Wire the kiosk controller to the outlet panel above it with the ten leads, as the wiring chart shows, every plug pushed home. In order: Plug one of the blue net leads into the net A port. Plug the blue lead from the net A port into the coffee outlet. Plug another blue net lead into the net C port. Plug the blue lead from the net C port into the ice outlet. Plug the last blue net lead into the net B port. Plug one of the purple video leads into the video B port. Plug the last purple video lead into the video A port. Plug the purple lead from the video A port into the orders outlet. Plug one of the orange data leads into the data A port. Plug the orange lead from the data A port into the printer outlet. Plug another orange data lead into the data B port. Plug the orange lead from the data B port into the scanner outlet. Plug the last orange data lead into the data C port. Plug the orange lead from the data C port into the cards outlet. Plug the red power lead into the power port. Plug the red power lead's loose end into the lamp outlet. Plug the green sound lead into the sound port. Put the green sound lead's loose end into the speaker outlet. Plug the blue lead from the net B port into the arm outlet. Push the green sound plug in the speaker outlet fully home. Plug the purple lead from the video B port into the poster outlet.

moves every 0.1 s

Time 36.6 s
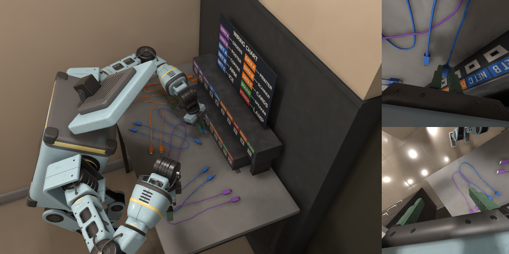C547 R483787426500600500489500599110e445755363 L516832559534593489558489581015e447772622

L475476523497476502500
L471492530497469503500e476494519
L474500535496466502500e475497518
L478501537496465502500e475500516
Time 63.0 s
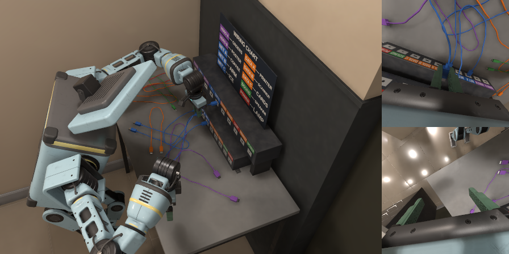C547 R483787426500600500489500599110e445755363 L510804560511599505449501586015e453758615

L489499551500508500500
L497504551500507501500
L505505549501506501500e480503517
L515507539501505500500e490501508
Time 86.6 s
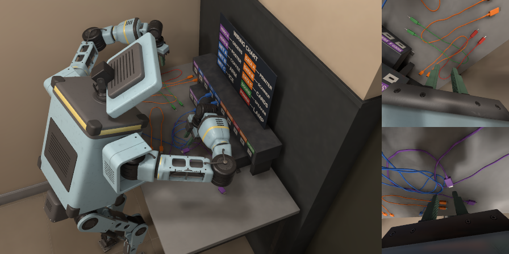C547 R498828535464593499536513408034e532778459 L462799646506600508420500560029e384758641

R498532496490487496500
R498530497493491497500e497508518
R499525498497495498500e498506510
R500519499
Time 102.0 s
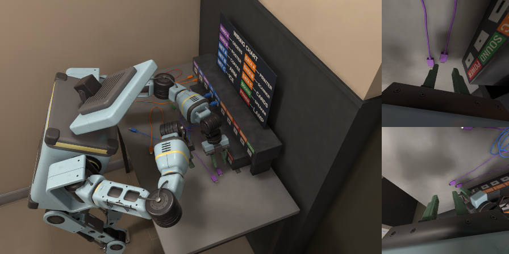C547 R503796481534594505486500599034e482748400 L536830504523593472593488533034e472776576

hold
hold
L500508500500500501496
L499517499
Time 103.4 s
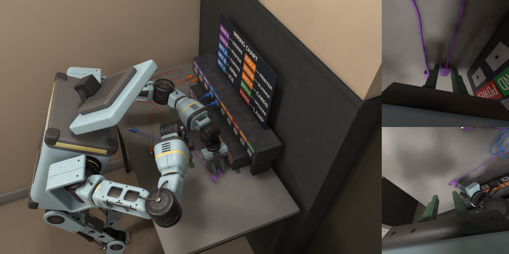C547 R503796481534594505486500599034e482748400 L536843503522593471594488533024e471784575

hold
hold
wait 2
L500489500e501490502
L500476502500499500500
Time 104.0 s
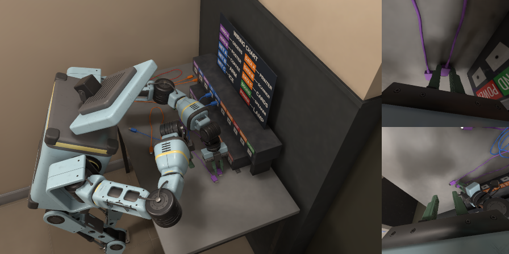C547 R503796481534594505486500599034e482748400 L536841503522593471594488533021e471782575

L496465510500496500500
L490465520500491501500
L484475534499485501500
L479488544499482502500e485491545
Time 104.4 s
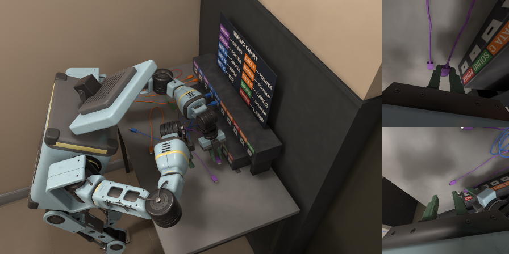C547 R503796480534594505486500599034e482748400 L532828512525593474588488545021e469775586

L478491548499480502500e481491546
L479487548499480502500e479490543
L481481545499481501500e478488539
L482474542499482501500
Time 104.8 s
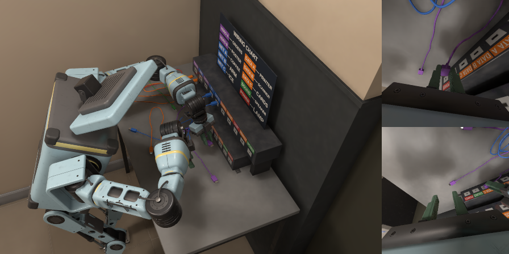C547 R503796481534594505486500599034e482748400 L523822532530593481572491569021e460771605

L484465539499484501500
L485463536499485501500
L485466538499484501500
L483473541499483501500e475485524
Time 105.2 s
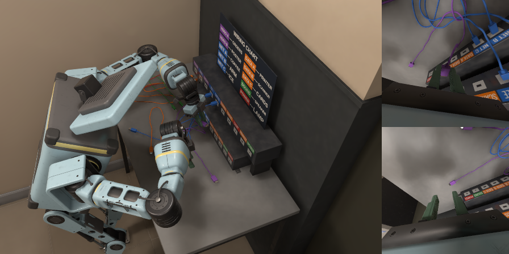C547 R503796480534594505486500599034e482748400 L516807549534593487552493585021e450764617

L481485546499481501500
L480494550499479501500
L480499551498479501500
L479500551498479500500
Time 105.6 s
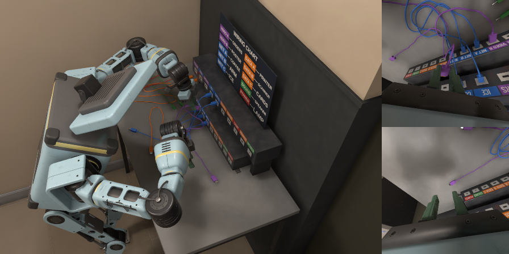C547 R503796481534594505486500599034e482748400 L507803570536593495525495597021e436763629

L479502551499479500500e462499521
L479503551499479500500
L480507550499479500500
L480515548499480500500
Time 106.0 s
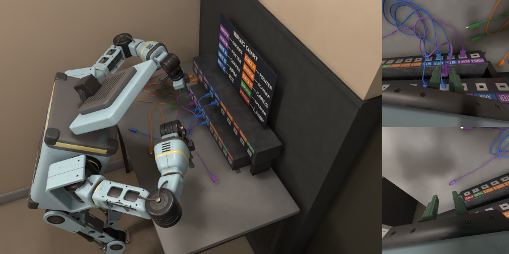C547 R503796481534594505486500599034e482748400 L498804592536593505493497600021e419764637

L482525542499483500500
L485534535499486500500
L488540532499487500500
L491542529500488499500
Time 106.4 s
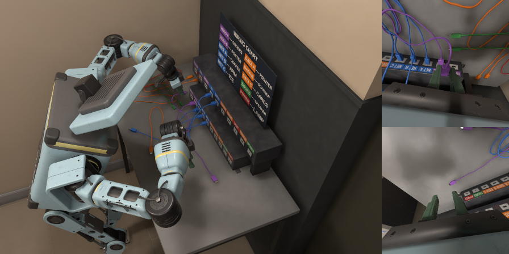C547 R503796481534594505486500599034e482748400 L491818609534593512470499595021e406768641

L499539524500491499500
L507532518500495500500
L513524512500498500500
L513518507500499500500
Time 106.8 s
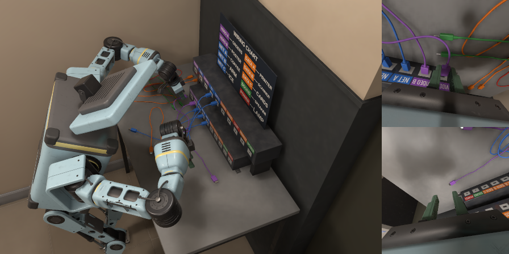C547 R503796481534594505486500599034e482748400 L493833617533593515461499592021e406772641

L508510504
hold
hold
hold
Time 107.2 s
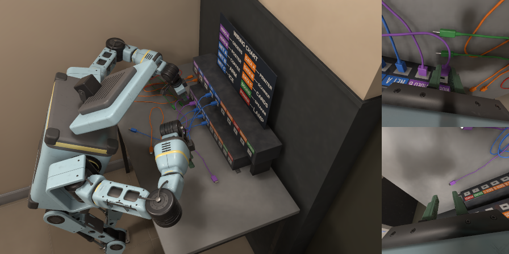C547 R503796481534594505486500599034e482748400 L495835618533593515461499592021e407773641

hold
hold
L504500501e505496499
L508500502
L509499503
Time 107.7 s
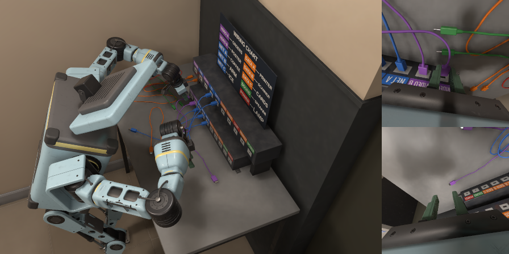C547 R503796481534594505486500599034e482748400 L497835619533593515461499592021e409772640

L507500503
L507500503
L508500503
L510500504501500499500
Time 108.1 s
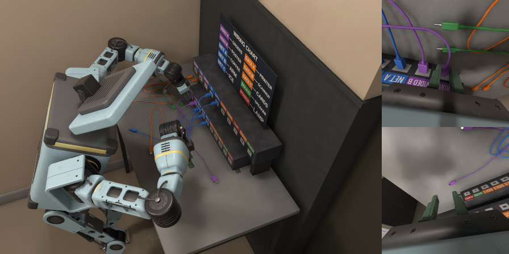C547 R503796480534594505486500599034e482748400 L498835619532594514461499592021e411772640

L511500505
hold
hold
hold
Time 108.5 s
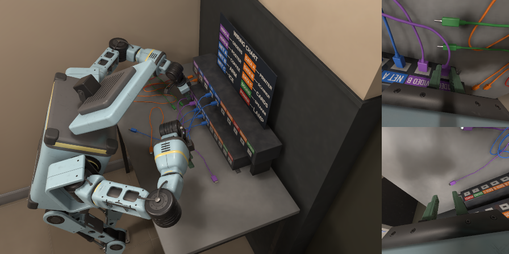C547 R503796480534594505486500599034e482748400 L500835620531594515461499592020e412772640

L502500501
L499500499
L498500499
hold
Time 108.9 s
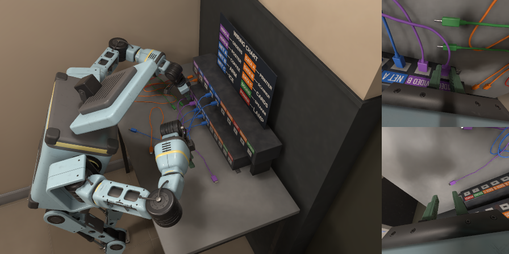C547 R504796481534594505486500599034e482748400 L500835620533593515461499592020e411772640

hold
L498500499500500500515
L498500499500500500514
hold
hold
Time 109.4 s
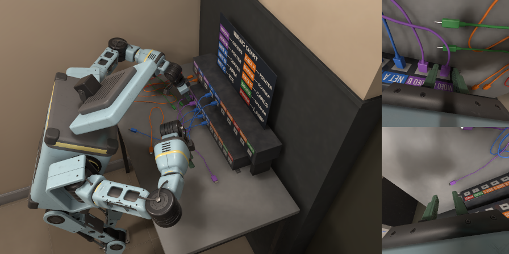C547 R503796480534594505486500599034e482748400 L499835620533593515461499592034e411772640

R503501497 L499494500
R509501491 L496484498
R516502483 L487476493500501500500
R522503476 L475474485500502500500
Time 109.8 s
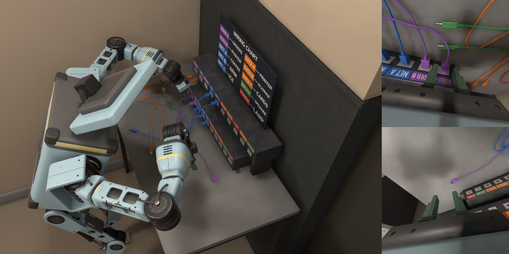C547 R507797477534594505486500599034e480749397 L497829618533593515461499592034e408770641

R525504473 L477471477500504500500
R525504473 L491465471500508501500
R523504477 L505462467500511501500
R518503482 L512463463500513501500
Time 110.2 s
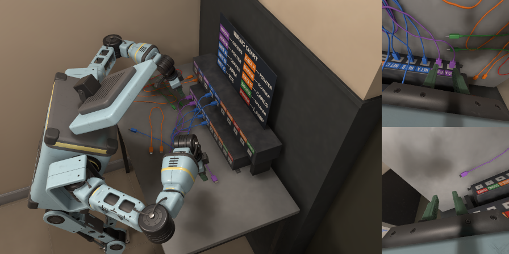C547 R518798466534594505486500599034e476753389 L492815607535593512472499596034e407768641

R510501490 L514469460499514500500e528488493
R504500496e498497498 L516477456499516500500
L518486452500518501500
L519493450500518501500
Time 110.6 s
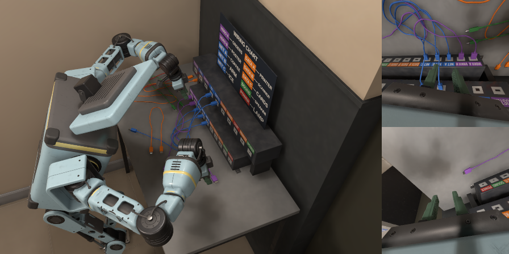C547 R520798463534594505486500599034e475753387 L498804588536593503495499600034e422763636

L518499449500518500500
L518500449500519500500
L517502448499519500500
L517504448499518500500e534498476
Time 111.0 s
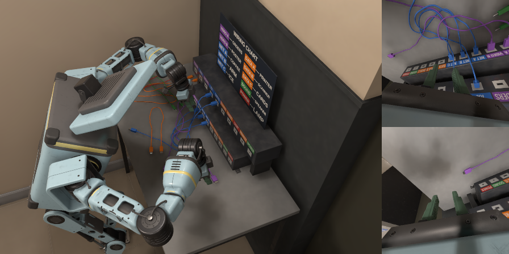C547 R520799463534594505486500599034e475753387 L506804565534594493523499597034e438763628

L517510451500518500500
L516518454500517500500
L514526456500516500500
L514528457500516500500
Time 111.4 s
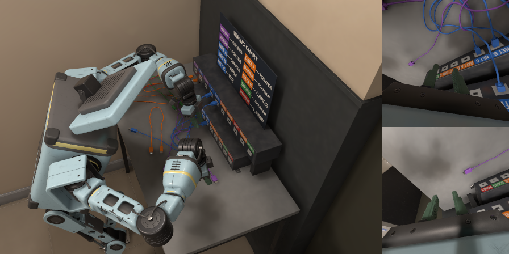C547 R520799463534594505486500599034e475753387 L513811544531594484547499588034e452766616

L514527457500516500500e524512471
L515525456499516500500e523511469
L515520455499516499500e522511466
L515514452500517500500e522509461
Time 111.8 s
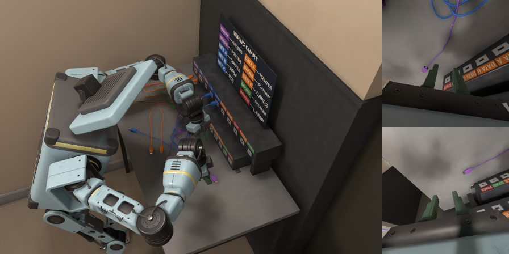C547 R520799463534594505486500599034e475753387 L519822525525594477568500574034e462772602

L516506451500518500500e522505456
L516503450500518500500e519504455
L516502451500518499500e517503452
L515504454500517499500e513503452
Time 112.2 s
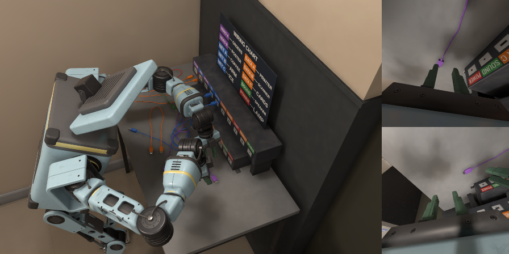C547 R520799463534594505486500599034e475753387 L526824504518594471585500553034e471773581

L511509464500513500500
L506516481500507500500
L503515494
L501508499
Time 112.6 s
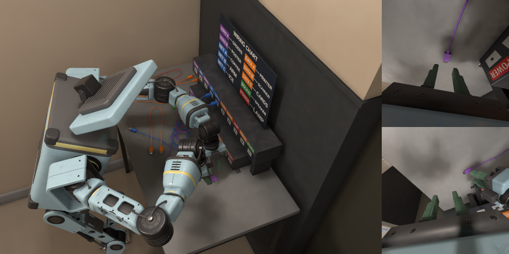C547 R520799463534594505486500599034e475753387 L530830493514594469591500541034e473777570

hold
L500500500
hold
L500505501
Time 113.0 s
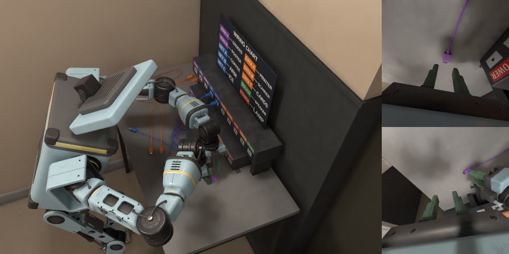C547 R520799463534594505486500599034e475753387 L530830493514594469591500541034e473777570

L500513501
L500520501
L500523501
L500522501
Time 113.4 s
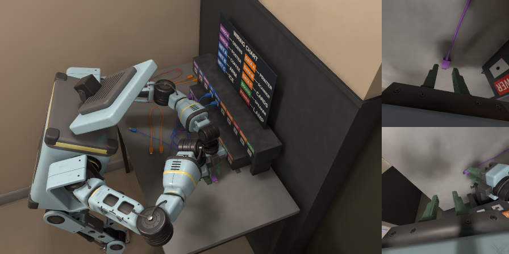C547 R520799463534594505486500599034e475753387 L530838494514594469591500541034e472781569

L500519501
L500513500
hold
hold
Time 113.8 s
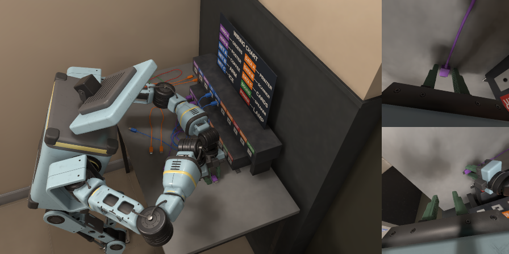C547 R520799463534594505486500599034e475753387 L530843494514594469591500541034e472784569

hold
L500501500500500500466
hold
hold
hold
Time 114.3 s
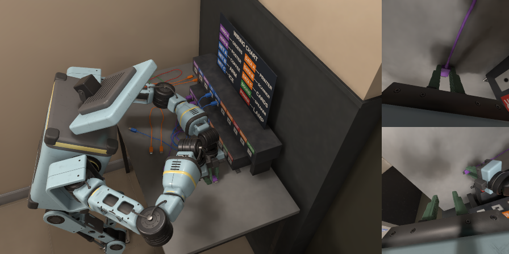C547 R520799463534594505486500599034e475753387 L529843494514594469591500541020e472784569

hold
hold
L501489500
L500476502e502484505
L498463510500496500500
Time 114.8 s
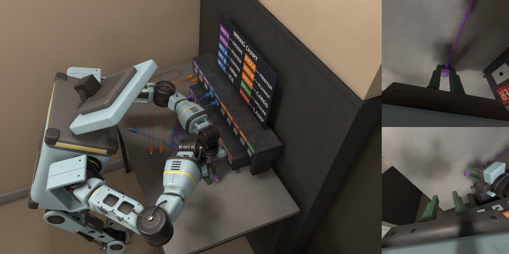C547 R520799463534594505486500599034e475753387 L530838494515594469591500541020e472781570

L495460522500491500500
L491469536500486501500
L489481548500481501500e488487547
L488487553500479500500e484489549
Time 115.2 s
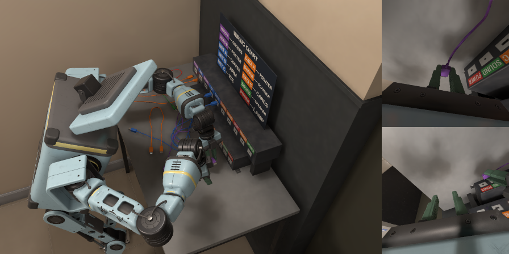C547 R520799463534594505486500599034e475753387 L526825509521594473580500559020e469774586

L487487553500479500500e481490546
L487485553500478501500e479490543
L487483552500478501500e477489540
L486479550500479501500e476487536
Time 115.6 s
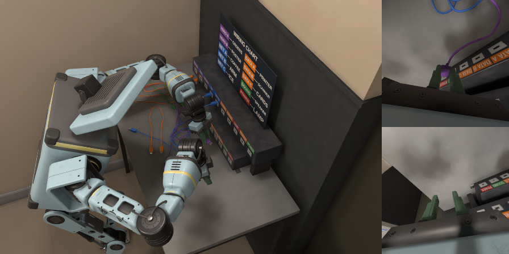C547 R520799463534594505486500599034e475753387 L521819532528594480557500582020e460769605

L486474548500481500500e475486533
L484472545500481500500e475486529
L483472544500481501500e474486527
L481478547500480501500e472489526
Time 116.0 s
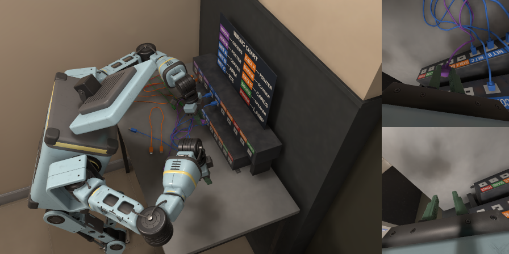C547 R520798463534594505486500599034e475753387 L514807552533594489531500595020e449763618

L480487550500479501500e468493527
L479494552500478500500
L479498553500478500500
L482502554500478501500
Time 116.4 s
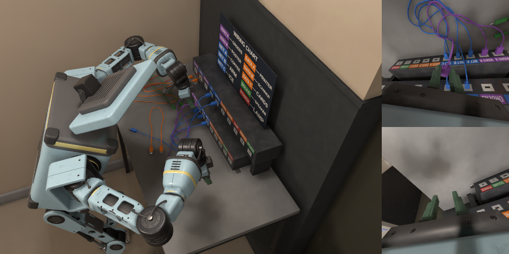C547 R520799463534594505486500599034e475753387 L505803574535594500498501600020e434762630

L488501554500478501500
L497502555500479501500
L507503552501482500500e483500508
L516506542501487500500
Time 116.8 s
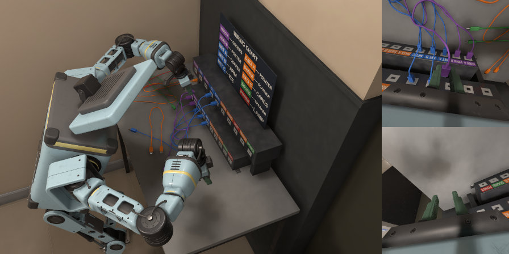C547 R520799463534594505486500599034e475753387 L503804598532594510468501595020e423763636

L523507530500492500500
L524507518
L521505510
L512503505
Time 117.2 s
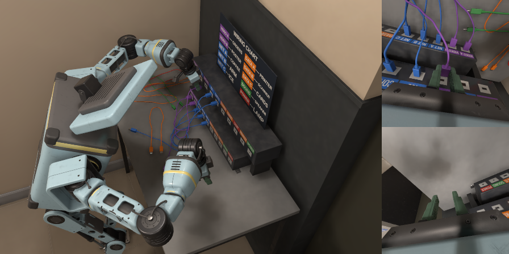C547 R520799463534594505486500599034e475753387 L513807607531594512461501592020e427764634

hold
hold
hold
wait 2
L500500499
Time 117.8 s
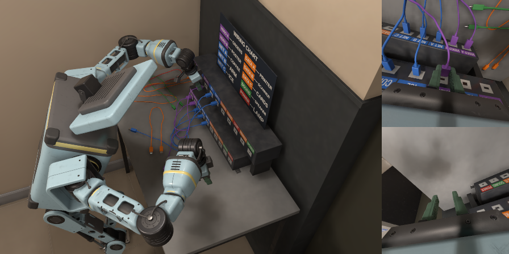C547 R520799463534594505486500599034e475753387 L513807608531594513461501592020e427764634

hold
hold
hold
L502499501501500500500
L504498501501500501500
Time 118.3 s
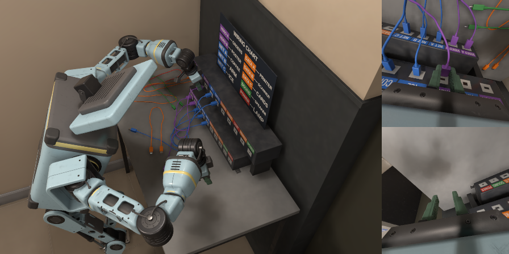C547 R520799463534594505486500599034e475753387 L513807607531594513461500592020e428764634

L505499502
L505500502
L505500502
L506500502
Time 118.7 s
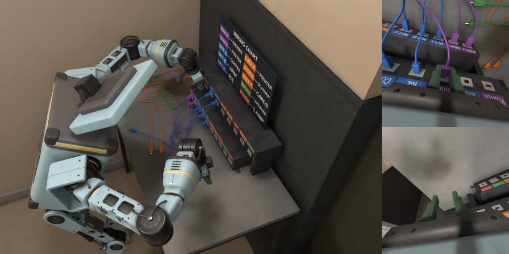C547 R520799463534594505486500599034e475753387 L516807608531594513461499592020e429764633

L507500503
L508500504
L509500504
L509500504
